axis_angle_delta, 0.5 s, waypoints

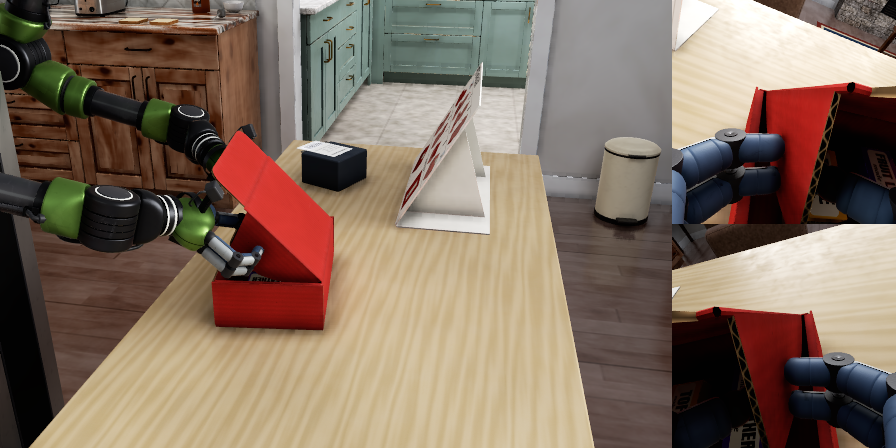R 413 -113 119, 84 14 -52, 2 -97 -23, 0, tips 0 -9 129, 12 9 129, -12 9 130. L 416 109 119, 84 -16 -52, -4 -97 23, 0, tips 0 9 129, 12 -8 129, -12 -8 130. Base. Camera 573 -1066 600, -4 91 -41, 100 5 0

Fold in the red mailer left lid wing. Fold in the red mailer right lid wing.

right position: -0.3 0.1 -0.7; rotation: 0.41 0.91 0.01 1.1; gripper: 0.0; thumb: 0.0 -0.1 0.0; index: 0.0 0.1 0.0; middle: 0.0 0.1 0.0
left position: -0.3 -0.1 -0.8; rotation: -0.44 0.90 -0.08 1.2; thumb: 0.0 -0.5 -0.4; index: 0.0 0.3 -0.1; middle: 0.0 0.6 -0.3
base: -0.1 0.0 0.0
